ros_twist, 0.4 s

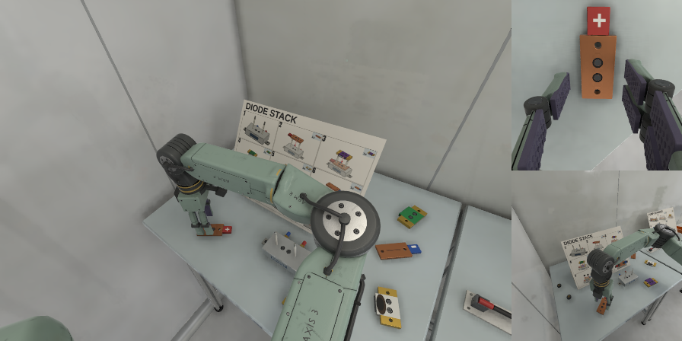R 406 470 52, 0 1 -100, -63 -78 -1, 52. Base. Camera 332 11 612, 36 64 -67, 81 -57 -11

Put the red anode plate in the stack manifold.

twist: {linear: {x: 0.000, y: -0.001, z: -0.003}, angular: {x: 0.00, y: 0.00, z: 0.00}}
gripper: {position: 0.052}
cmd_vel: {linear: {x: 0.000, y: 0.000}, angular: {z: 0.000}}
